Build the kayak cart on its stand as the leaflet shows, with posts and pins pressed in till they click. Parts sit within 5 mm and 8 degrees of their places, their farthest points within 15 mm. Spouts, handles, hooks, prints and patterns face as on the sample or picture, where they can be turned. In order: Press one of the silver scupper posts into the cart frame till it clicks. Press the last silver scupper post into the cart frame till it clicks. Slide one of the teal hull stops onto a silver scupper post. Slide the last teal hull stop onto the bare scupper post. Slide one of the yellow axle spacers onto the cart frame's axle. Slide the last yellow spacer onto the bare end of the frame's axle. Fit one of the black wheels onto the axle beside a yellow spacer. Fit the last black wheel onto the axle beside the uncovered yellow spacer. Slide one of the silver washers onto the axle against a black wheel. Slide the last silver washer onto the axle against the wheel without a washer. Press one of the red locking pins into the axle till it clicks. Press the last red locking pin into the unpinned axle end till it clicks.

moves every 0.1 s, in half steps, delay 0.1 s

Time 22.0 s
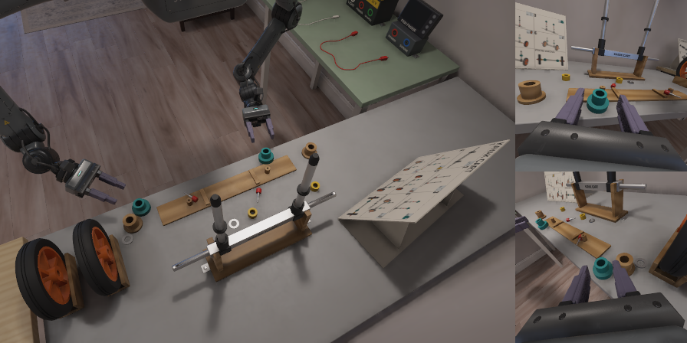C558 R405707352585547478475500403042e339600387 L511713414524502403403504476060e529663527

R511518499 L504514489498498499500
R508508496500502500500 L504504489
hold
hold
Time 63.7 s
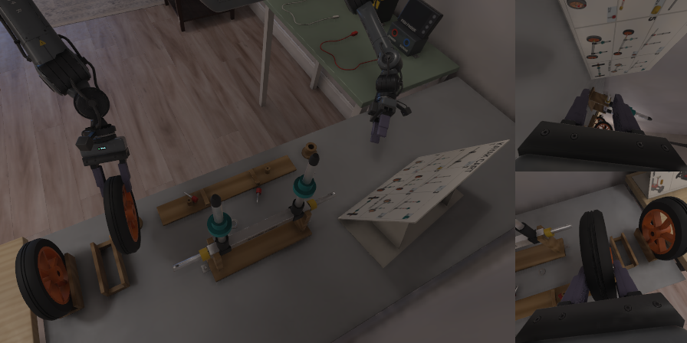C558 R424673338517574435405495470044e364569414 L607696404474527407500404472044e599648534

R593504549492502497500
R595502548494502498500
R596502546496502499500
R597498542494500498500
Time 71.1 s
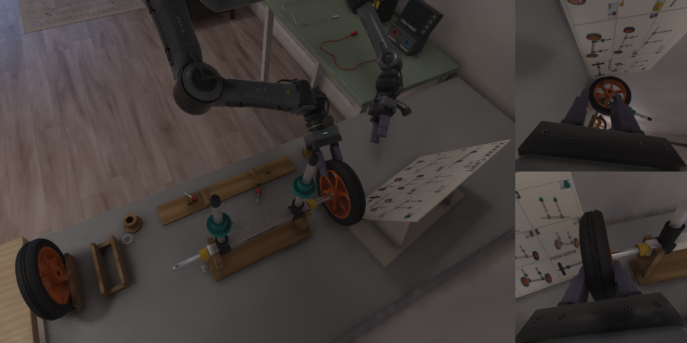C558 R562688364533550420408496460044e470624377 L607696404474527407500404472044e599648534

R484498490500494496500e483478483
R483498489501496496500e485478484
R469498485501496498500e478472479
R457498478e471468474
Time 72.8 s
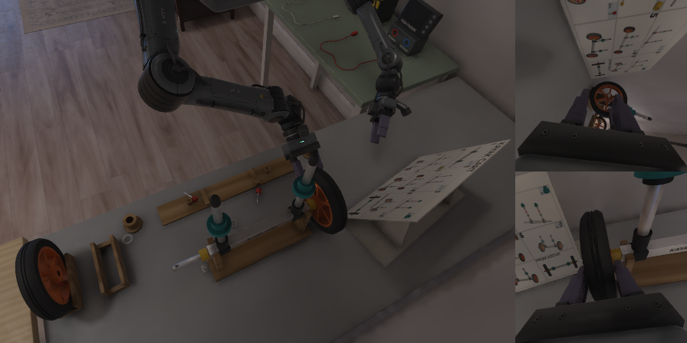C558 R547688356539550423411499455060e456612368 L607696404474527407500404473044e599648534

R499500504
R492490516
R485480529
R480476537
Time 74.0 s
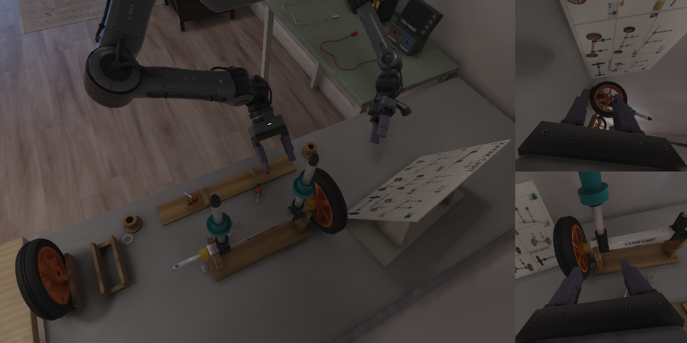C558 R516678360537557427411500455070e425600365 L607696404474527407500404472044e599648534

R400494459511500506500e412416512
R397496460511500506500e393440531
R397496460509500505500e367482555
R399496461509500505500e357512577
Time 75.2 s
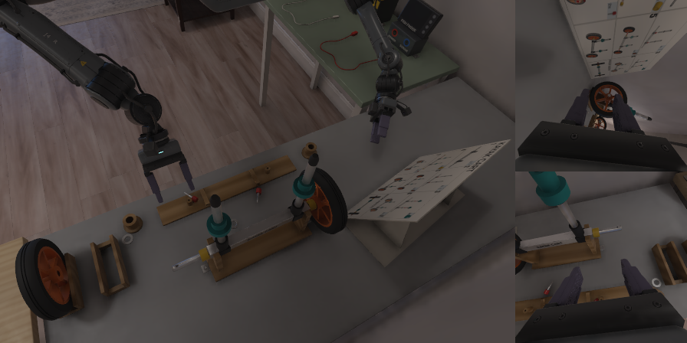C558 R449673333529576442411499454070e365589407 L607696404474527407500404472044e599648534

R400494459511500506500
R399494461511500506500
R400492459509500505500e491508524
R400492459509500505500
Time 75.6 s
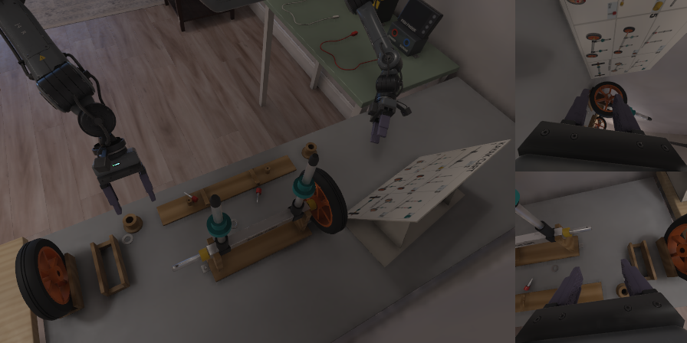C558 R427672324526581448411499454070e362590415 L607696404474526407500404473044e599648534

R400492459509502503500
R397494460511502506500
R400492459511500506500
R400492459509500505500
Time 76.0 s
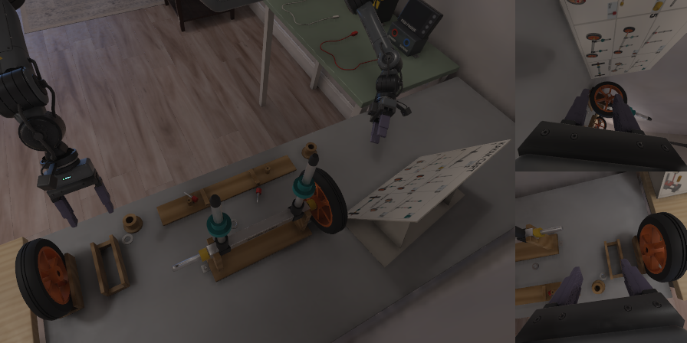C558 R407670317524585453411500454070e362589415 L607696404474527407500404473044e599648534

R400494459509500505500
R402498460509500505500
R411502459509500505500
R428510463507500505500
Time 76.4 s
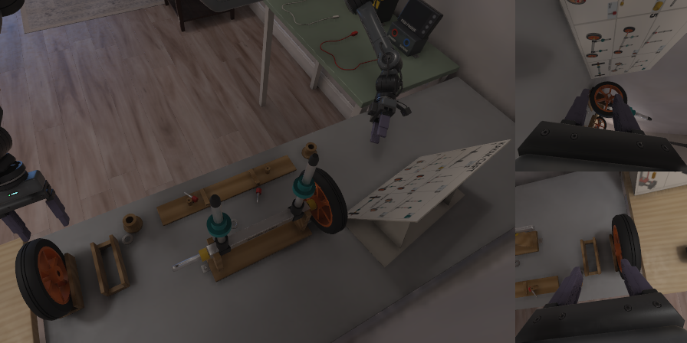C558 R385669308521589460411500454070e365587408 L607696404474526407500404473044e599648534

R449516471505502504500
R471518481503502503500
R488516487501500503500
R496510494
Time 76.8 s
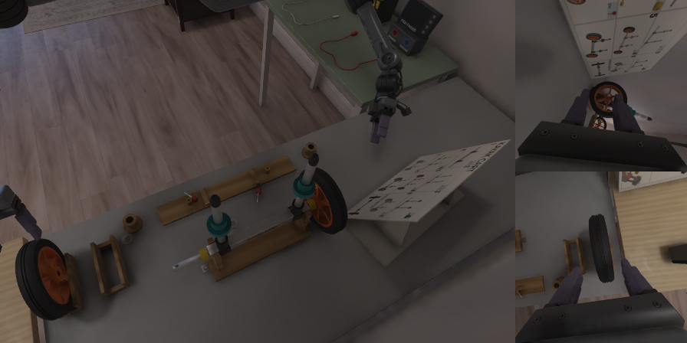C558 R373672301519591464411500454070e372588397 L607696404474526407500404473044e599648534

hold
hold
hold
hold
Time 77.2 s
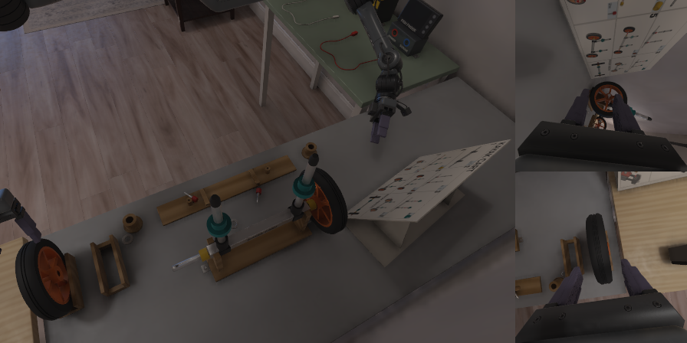C558 R373673300518591464411499454070e372588397 L607696404474527407500404473044e599648534

R505516493
R509532486
R513540483501502498500
R508542484
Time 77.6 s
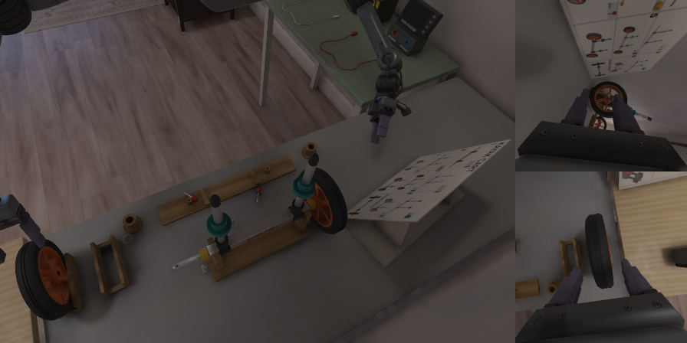C558 R374678298519591464411500454070e374588395 L607696404474527407500404473044e599648534

R507538486
R507530488
R503520491
R502514494
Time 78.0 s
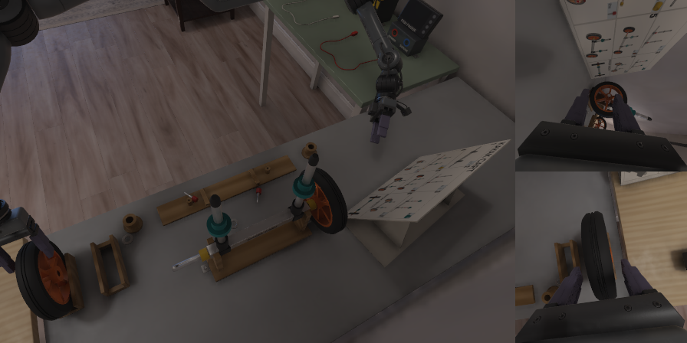C558 R376686295519591464411500455070e379592389 L607696404474527407500404473044e599648534

hold
R503502499
hold
R500500500500500500460
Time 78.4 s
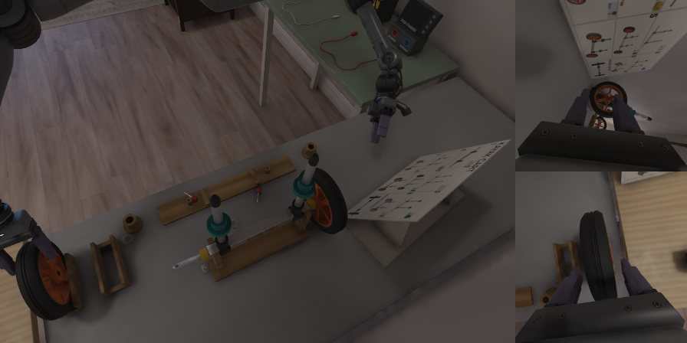C558 R376687295519591464411500455070e379592388 L607696404474526407500404473044e599648534

R500500500500500500460
R500500500500500500460
hold
R500500500500500500460
R500500500500500500460
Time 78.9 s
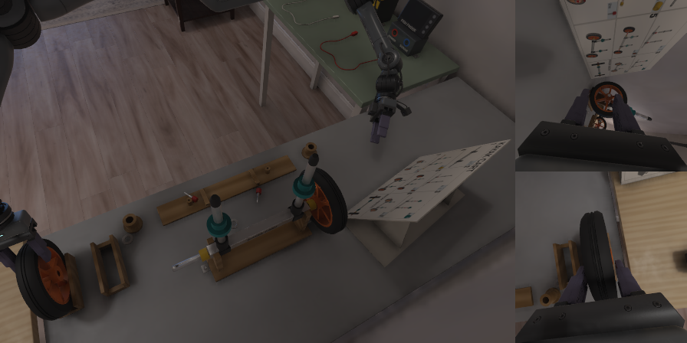C558 R376687295519591464411500455044e379592388 L607696404474526407500404473044e599648534

R500500500500500500490
R500500500500500500490
R500500500500500500490
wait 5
R500480500
R500460500
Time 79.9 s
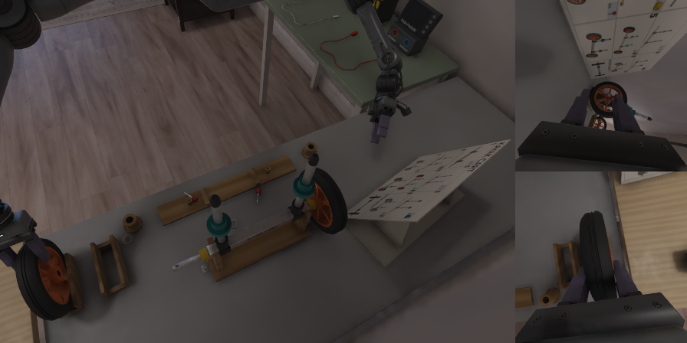C558 R376686295518592464411500455044e379592389 L607696404474527407500404472044e599648534

R500444496
R503440497
R518438502
R540446506
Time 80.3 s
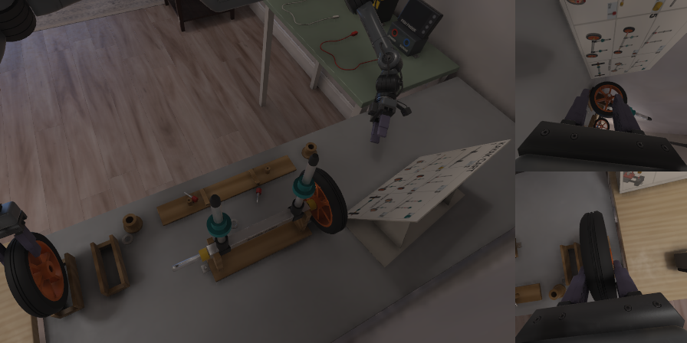C558 R378673295518592464411500455044e376588392 L607696404474527407500404472044e599648534

R573462510
R598478512500498500500
R608488514
R608492512
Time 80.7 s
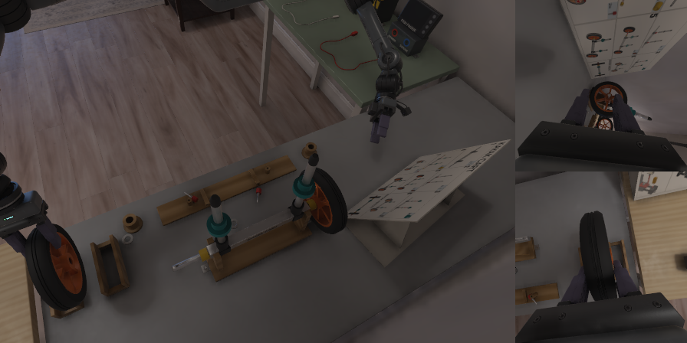C558 R394668298517592465411499455044e374587394 L607696404474527407500404472044e599648534

R607498510501500498500
R606506507e522494476 Le499500502
R603520499499498497500e527494467
R600528490
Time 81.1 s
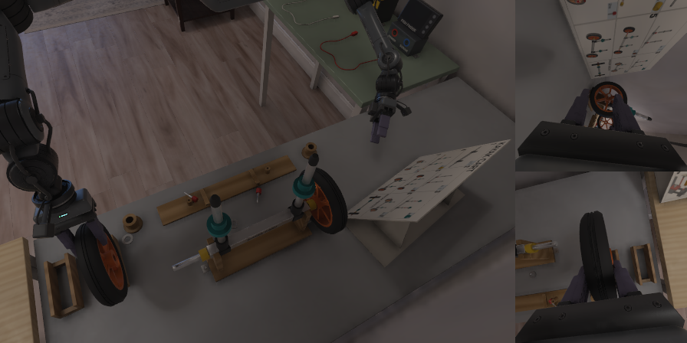C558 R421670300518592465411500454044e378586389 L607696404474527407500404472044e599648534

R595538490498498499500
R590538488
R572532490
R551522493
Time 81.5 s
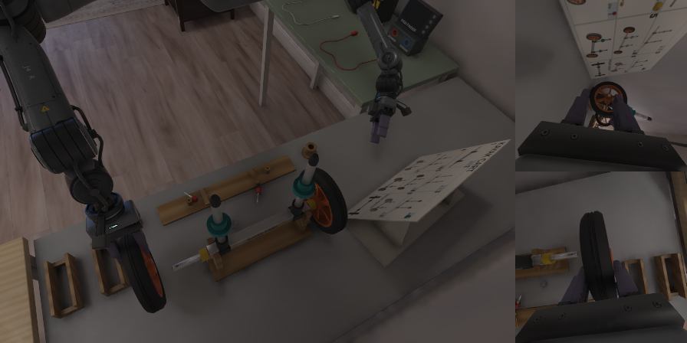C558 R440679298519592465412500453044e389588380 L607696404474527407500404472044e599648534

R534512495498502499500
R520508497
R511502498
hold
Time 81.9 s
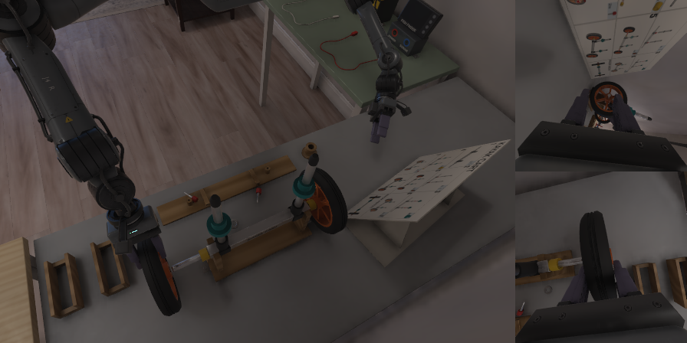C558 R445682297518592465411500454044e392589377 L607696404474527407500404472044e599648534

hold
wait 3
R499494497
hold
hold
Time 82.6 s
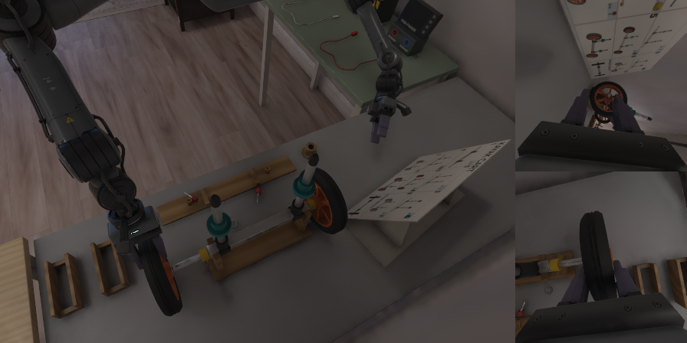C558 R445682297518592465411500454044e392589377 L607696404474527407500404472044e599648534

hold
R506496502498500499500
R513496505
R517496506
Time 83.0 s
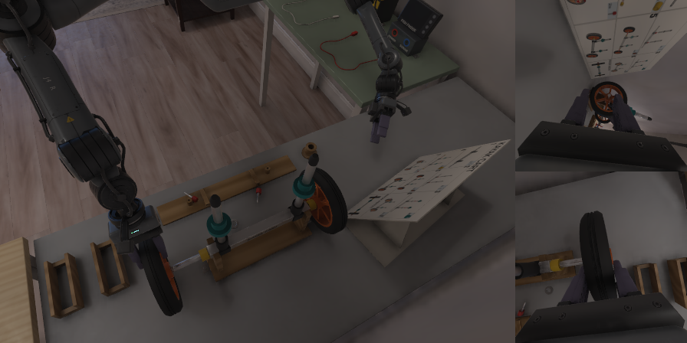C558 R447682297518592464411500454044e392589377 L607696404474527407500404472044e599648534

R515498506
R509496503498500499500
R502496501
hold
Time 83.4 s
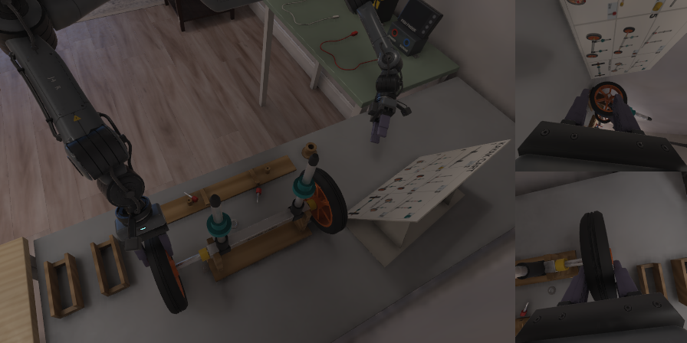C558 R449682298518591464411499454044e393589377 L607696404474527407500404472044e599648534

hold
R516496508
R534496517e509494493
R547496524e512494491
R549496522e517498489
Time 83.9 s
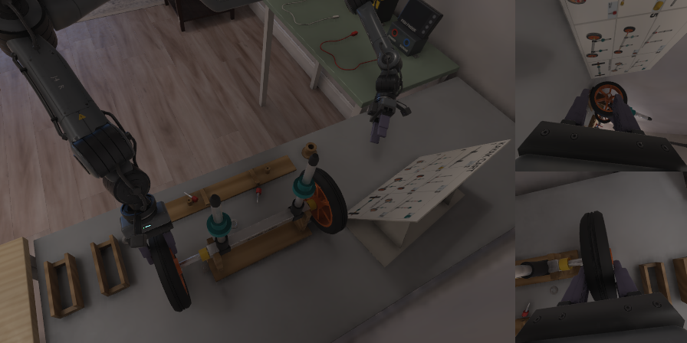C558 R453682301518591463411499455044e394589376 L607696404474527407500404472044e599648534

R542496520
R542496520
R532496516
R520496509
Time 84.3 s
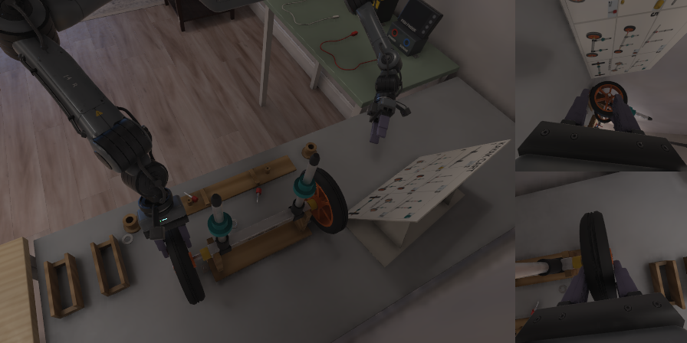C558 R461682305518591463411499454044e397589374 L607696404474527407500404472044e599648534

hold
hold
hold
hold
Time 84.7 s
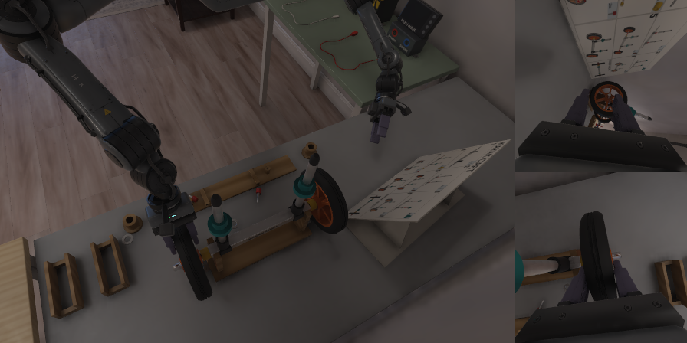C558 R463682306518591464411500454044e397589374 L607696404474527407500404472044e599648534

R501498498500500500516
hold
R500498500
hold
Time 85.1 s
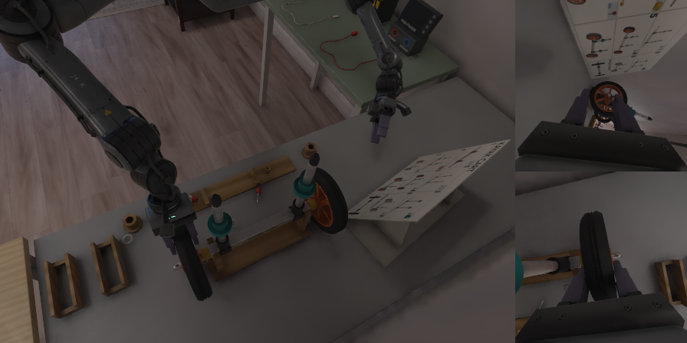C558 R463682305518592464411500454044e397589374 L607696404474527407500404472044e599648534

hold
hold
R496492505 L492500504501500496500
R494476511 L479500505503500491500
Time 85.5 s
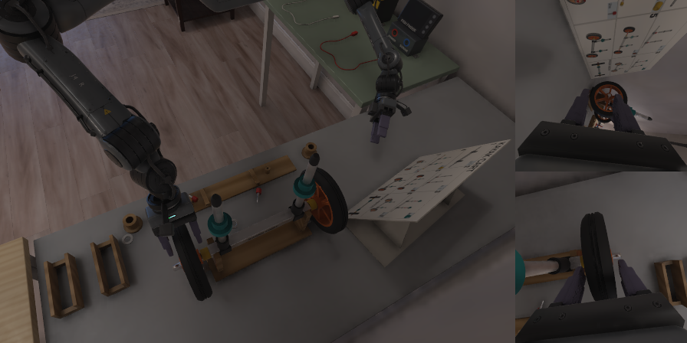C558 R463681306518591464411500454060e397589374 L607696404474527407499404472044e598648534

R492460516 L455502511506498483500
R489452519 L430504517506498477500
R483456528503504499500 L413506523508498471500e468504541
R478466543505510498500 L404504524511498470500e464506540
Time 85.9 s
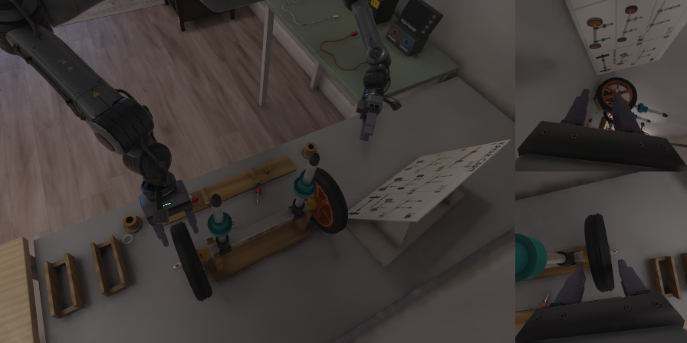C558 R460671310518591464410500455060e391586378 L593697407480536409483407467044e594648542

R469496561509516499500 L401504525514500469500e466506534
R462532574514526497500 L403504526514502469500
R458556580517532495500 L406504525514502469500
R457562582516532497500 L404504524514502469500
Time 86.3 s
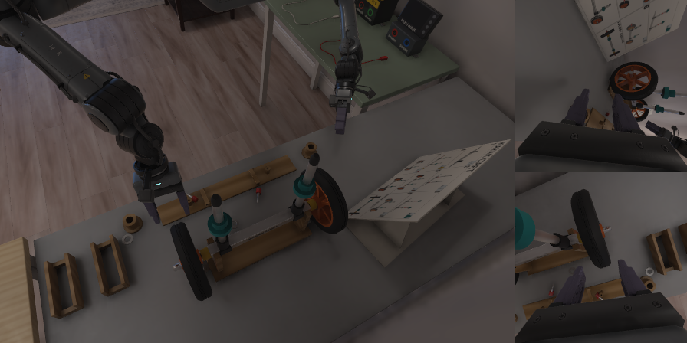C558 R452676326515594469404506473060e383587384 L571698413490549413462418458044e586650548

R458562580513530499500 L404504524514502469500
R459558577513530499500 L410504524515504471500
R465550566511528498500 L421504522513504477500
R474540552509522499500 L441502515511504483500
